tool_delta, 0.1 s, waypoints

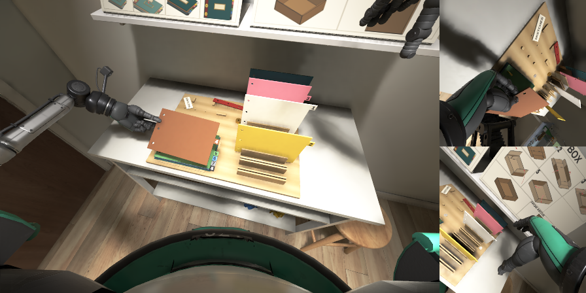R 278 113 303, 0 100 0, 2 0 100, 96, tips 15 -12 123, 21 106 124, 4 106 125, -13 107 122, -28 104 102. L -211 403 375, 96 10 -25, 0 -94 -35, 0, tips 14 -41 123, 24 -52 125, 6 -53 125, -10 -43 56, -22 -42 51. Base. Head 1 52. Camera 525, 0 83 55, 100 0 0

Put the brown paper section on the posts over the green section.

R501500500500500500500 L501489499500499489500t509454467i493525485m498524483r500501500l500500500 B500500500 E503495
